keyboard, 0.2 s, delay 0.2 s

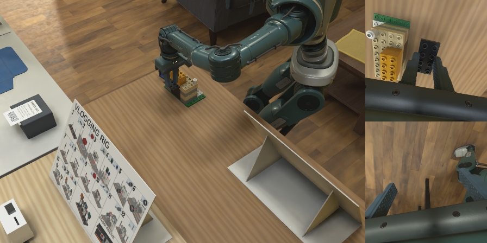R 271 1061 1733, 0 100 1, 89 0 -45, 110. L -46 998 1128, 0 100 0, -78 0 -62, 25. Base. Camera 1144, 0 73 68, 100 0 0

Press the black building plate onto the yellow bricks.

L> d8 f2 w25 x10
